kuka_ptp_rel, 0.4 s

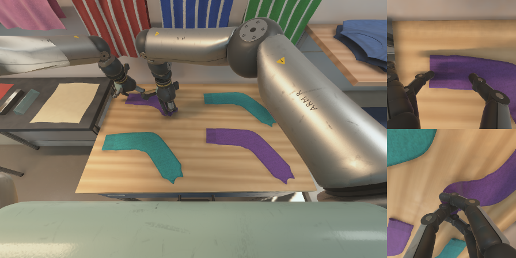R joints 100 -16 -115 55 -73 23 132, 569 114 866, 0 -1 -100, 86 51 0, 0, tips 0 5 142, 23 -13 139, 0 17 151, -23 -14 139. L joints 103 39 -125 81 -52 2 -141, 688 312 838, 32 0 -95, -7 -100 -3, 69, tips 0 44 145, 23 -102 129, 0 -42 147, -23 -100 131. Torso joints 678. Base. Head 0 57. Camera 126 3 1390, 54 0 -84, 0 -100 0

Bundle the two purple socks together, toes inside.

L: PTP_REL {A1 -1.08, A2 -3.05, A3 -0.29, A4 -4.88, A5 -2.44, A6 4.63, A7 -0.75}
L: GRIP(68.9)
